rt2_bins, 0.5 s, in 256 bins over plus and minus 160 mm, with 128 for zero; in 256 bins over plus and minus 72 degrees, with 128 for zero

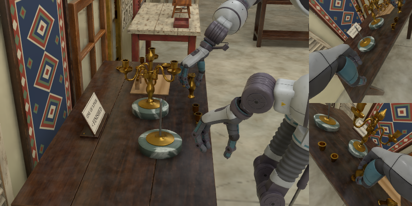R 415 -203 87, 0 0 -100, 90 43 -1, 24, tips 21 34 153, 29 80 155, 6 75 153. L 312 409 132, -1 0 -100, -88 47 0, 50, tips 21 -23 153, 30 -93 155, 6 -94 154. Camera 371 1400 741, 12 -90 -43, -99 -14 1

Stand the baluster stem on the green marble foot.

0 161 150 213 128 128 116 236 129 134 126 128 124 127 129 127 128 128 128 128 128 128 128 148 128 128 128 128 128 128 128 128 128
